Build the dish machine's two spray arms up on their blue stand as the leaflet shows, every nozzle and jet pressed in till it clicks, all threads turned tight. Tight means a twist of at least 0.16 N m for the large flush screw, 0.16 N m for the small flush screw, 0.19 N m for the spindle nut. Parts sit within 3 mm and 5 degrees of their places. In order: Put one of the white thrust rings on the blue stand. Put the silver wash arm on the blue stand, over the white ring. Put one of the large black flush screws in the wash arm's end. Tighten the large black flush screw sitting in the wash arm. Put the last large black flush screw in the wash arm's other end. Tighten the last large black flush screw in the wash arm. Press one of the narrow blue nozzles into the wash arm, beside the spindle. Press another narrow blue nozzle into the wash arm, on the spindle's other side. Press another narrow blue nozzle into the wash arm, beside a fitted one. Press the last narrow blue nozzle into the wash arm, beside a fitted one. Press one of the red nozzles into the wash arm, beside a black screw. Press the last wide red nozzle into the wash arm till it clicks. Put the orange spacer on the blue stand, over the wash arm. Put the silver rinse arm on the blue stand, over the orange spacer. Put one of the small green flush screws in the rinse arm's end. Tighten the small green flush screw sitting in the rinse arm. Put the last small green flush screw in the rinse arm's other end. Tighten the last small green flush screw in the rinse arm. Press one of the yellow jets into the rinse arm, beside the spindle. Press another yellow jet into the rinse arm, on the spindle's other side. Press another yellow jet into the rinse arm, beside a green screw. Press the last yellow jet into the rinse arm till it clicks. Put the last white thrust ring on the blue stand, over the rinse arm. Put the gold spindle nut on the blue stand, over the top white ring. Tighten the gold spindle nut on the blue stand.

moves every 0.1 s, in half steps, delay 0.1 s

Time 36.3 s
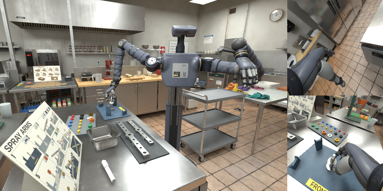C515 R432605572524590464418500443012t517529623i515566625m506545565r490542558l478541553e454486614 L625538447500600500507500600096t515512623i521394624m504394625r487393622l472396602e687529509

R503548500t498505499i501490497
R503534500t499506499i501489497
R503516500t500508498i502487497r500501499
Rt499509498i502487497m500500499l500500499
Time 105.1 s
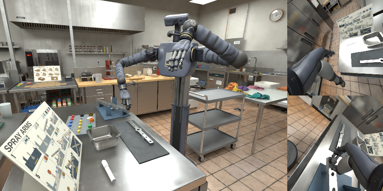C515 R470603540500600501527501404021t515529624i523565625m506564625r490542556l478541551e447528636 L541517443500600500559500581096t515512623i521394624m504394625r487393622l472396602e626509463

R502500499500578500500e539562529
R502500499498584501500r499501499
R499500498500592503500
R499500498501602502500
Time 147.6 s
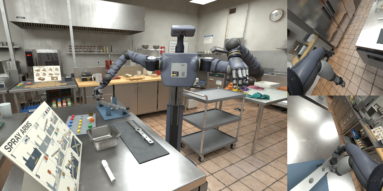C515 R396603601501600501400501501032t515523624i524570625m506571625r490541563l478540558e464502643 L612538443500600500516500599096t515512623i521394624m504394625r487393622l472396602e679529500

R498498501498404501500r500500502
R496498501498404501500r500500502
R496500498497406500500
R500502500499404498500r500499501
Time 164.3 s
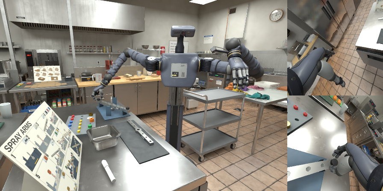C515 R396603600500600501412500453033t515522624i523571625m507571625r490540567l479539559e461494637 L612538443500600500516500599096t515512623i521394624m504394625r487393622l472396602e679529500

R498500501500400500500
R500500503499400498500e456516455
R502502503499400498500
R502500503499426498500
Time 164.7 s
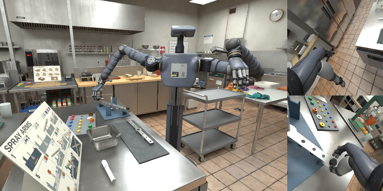C515 R396603600500600500460500409033t515522624i523571625m507571625r490540567l479539559e452496626 L612538443500600500516500599096t515512623i521394624m504394625r487393622l472396602e679529500

R502500503499468498500
R500500500500494500500
hold
hold
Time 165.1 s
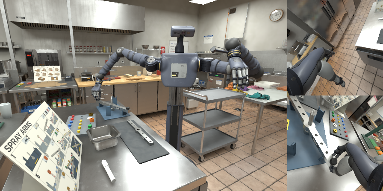C515 R396603601500600500483500402033t515522624i523571625m507571625r490540567l479539559e450498624 L612538443500600500516500599096t515512623i521394624m504394625r487393622l472396602e679529500

Rt500508500i500492500m500491500
Rt500511500i500489500m500488500
Rt500511500i500489500
Rt500498500i500495500m499500500
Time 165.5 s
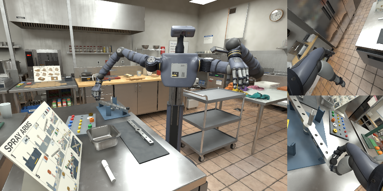C515 R396603601500600500482500402022t515526625i524563626m507564626r490540567l479539559e450498624 L612538443500600500516500599096t515512623i521394624m504394625r487393622l472396602e679529500

Rt501509498i499497499m499495498r500500499
Rt502523493i498492497m499489495r500500497l500500498
Rt504535486i498486494m499484492
Rt503531488i498487495m500485493r500500497l501500497
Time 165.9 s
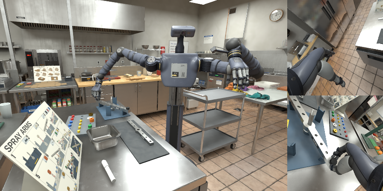C515 R396603601500600500482500402020t515528625i523562625m506563625r490540564l479539558e450498624 L612538443500600500516500599096t515512623i521394624m504394625r487393622l472396602e679529500

R500498500500508500500t503531488i498485495m500484493r500500497
R500498497500522500500t502527491i498488496m500486495r500500497l501501498
R500498497500532500500t502526491r500500497l500500498
R500498497500534500500t503526491i498489496r500500497l500500498
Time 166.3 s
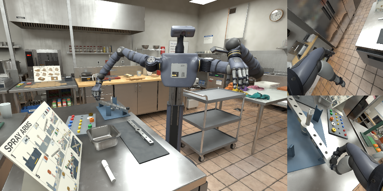C515 R396603601500600500469500405019t513528624i524561625m506563626r490540561l479540555e452496625 L612538443500600500516500599096t515512623i521394624m504394625r487393622l472396602e679529500

R499498498500534500500t505528490i497489496m499485493l500500498
R499498498500534500500t508529489i497489496m499484493r500501497l500501498
R496500498500534500500t510531488i497488495m499482492l500501498
R497498500500536500500t512530489i498489496m499482492r500501498
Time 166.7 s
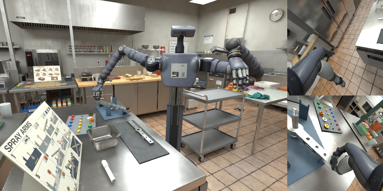C515 R396603600500600500449500414018t508528624i523559625m507564626r490540558l479540553e455493628 L612538443500600500516500599096t515512623i521394624m504394625r487393622l472396602e679529500

R497498500500526500500t514529489i498490496r500501498l500501499
R497500500500512500500
Rt517528490i498492497m498483492r500501499l500501499
hold
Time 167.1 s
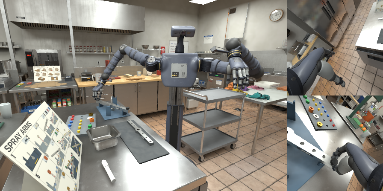C515 R396603600501600500437500422018t506528624i524558624m508564626r490542556l478542551e456492629 L612538443500600500516500599096t515512623i521394624m504394625r487393622l472396602e679529500

Rt516527491i498493497
Rt509513497i499497499m498492497
R498498501500504500500t500499500i500501500m500500501
R498498501501506502500t500498500i500502500m500502500
Rt500498500i500503500m501503500
R500500500500504500500t500498500i500503500m500504500
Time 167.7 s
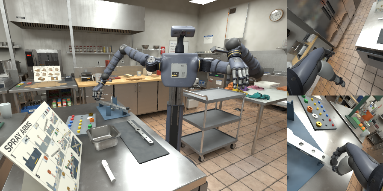C515 R396603600500600500435500424023t506525624i524560625m508565627r490542556l478542551e457492630 L612538443500600500516500599096t515512623i521394624m504394625r487393622l472396602e679529500

Rt503495500i500509500m500507499r500499502l500499501
R500500500500502500500t507496500m499505499r500499504l501498505
R500500500500504500500t507498500m499502499l500498504
R500488500500502500500t506501501i500503501r500499506l501498504
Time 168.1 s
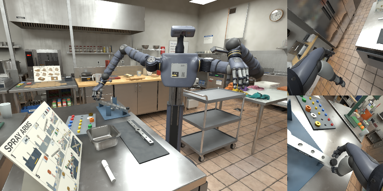C515 R396603600500600500433500426034t511521624i524569625m507572625r490541560l479540554e457492630 L612538443500600500516500599096t515512623i521394624m504394625r487393622l472396602e679529500

R502470499500496500500l500499504
R502456499500494500500r500500504
R500450500500494500500t501501500r500500502l500500503
R500462500r500500502
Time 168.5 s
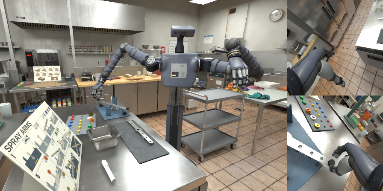C515 R396596600500600500435500424033t514522625i524570626m507571625r491540564l478539558e459485627 L612538443500600500516500599096t515512623i521394624m504394625r487393622l472396602e679529500

hold
R500498500
hold
hold
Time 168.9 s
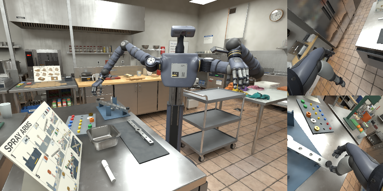C515 R396592600500600500436500423033t515523625i524570626m507571625r491540566l478539559e459484627 L612538443500600500516500599096t515512623i521394624m504394625r487393622l472396602e679529500

R500500500500498500500t500498500i500503500m499499499
Rt500491501i498512502m498488492
Rt500478501i496524501m498479477
Rt500471499i494526499m500475460
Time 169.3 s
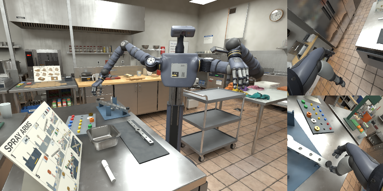C515 R396593600500600500436500423038t515518625i523578627m505564621r491540566l478539559e459484627 L612538443500600500516500599096t515512623i521394624m504394625r487393622l472396602e679529500

Rt501474498i495523497m501485460
Rt501484497i495513497
Ri497507498m500499489
Rm500499496
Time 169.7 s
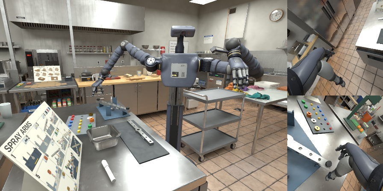C515 R396593600500600500436500423071t516489623i516605624m506544577r491540566l478539559e459484627 L612538443500600500516500599096t515512623i521394624m504394625r487393622l472396602e679529500

Rt499502500i499500500
R497500485500506500500t500513502i500491502
R492500457500514500500t500517502i500488502
R487500429500522500500t500515501i500488501
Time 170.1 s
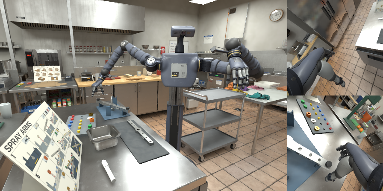C515 R395593596500600500433500426057t515499625i515598626m506543575r491540566l478539559e458484625 L612538443500600500516500599096t515512623i521394624m504394625r487393622l472396602e679529500

R481500411500528500500t500510500i500489500
R478500398500530500500t500510500i500489500
R477500394500532500500t500513500i500489500
R477500394501532502500t500512500i500489500
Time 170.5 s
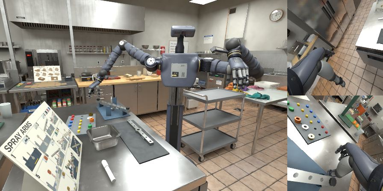C515 R392593577500600500420500440039t515510625i515586626m506543575r491540566l478539559e453484617 L612538443500600500516500599096t515512623i521394624m504394625r487393622l472396602e679529500

R477498394501532502500t500509500i500489500
R479498393500532500500t500507500i500488500e464520442
R479500393498532501500t500507499i500491499m500500498r499500499e463532448
R476502392500532503500t500501500i500497500m500501500r499500500
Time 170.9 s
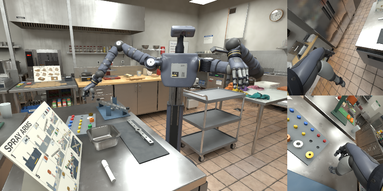C515 R388593551500600500406501465019t515523625i515571626m506543574r490540566l478539559e446488604 L612538443500600500516500599096t515512623i521394624m504394625r487393622l472396602e679529500

R476504392500532503500t500506498i500492498m500501499
R477512394500532500500t501515496i502483496m500500498r500501498l501501498
R477520397500532500500t500505499i500495499m501500500r500501500l501500500
R477532401500530503500t500496501i499506501m500500501r500500501
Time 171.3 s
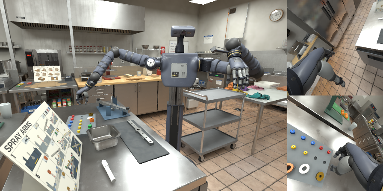C515 R383595527501600500401501488002t516534622i517558623m506543572r490541564l479540558e437510596 L612538443500600500516500599096t515512623i521394624m504394625r487393622l472396602e679529500

R478542406500530503500
R482544418501526502500l500500501
R486540432501522502500
R492524454500514503500t500499500
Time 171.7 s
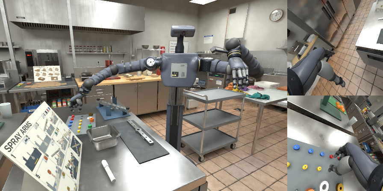C515 R380604511501600500400501507016t515525624i515569625m506544574r490540566l479539560e438544580 L612538443500600500516500599096t515512623i521394624m504394625r487393622l472396602e679529500

R498508480
hold
hold
hold
